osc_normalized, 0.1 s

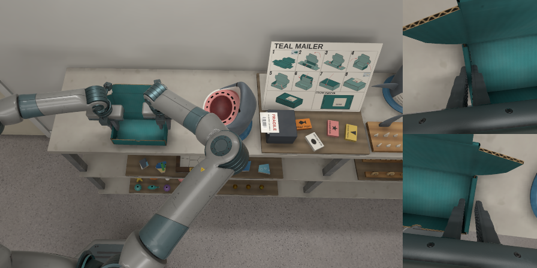R 645 -298 66, 7 0 -100, -1 -100 0, 20. L 650 -89 37, 7 0 -100, 0 -100 0, 8. Base. Camera 70 -450 1230, 42 0 -91, 2 -100 0

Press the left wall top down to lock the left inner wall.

[-0.048, 0.065, 0.037, 0.019, -0.157, 0.037, 0.68, 0.000, 0.000, 0.000, 0.000, 0.000, 0.000, 0.94, 0.000, 0.000, 0.000]
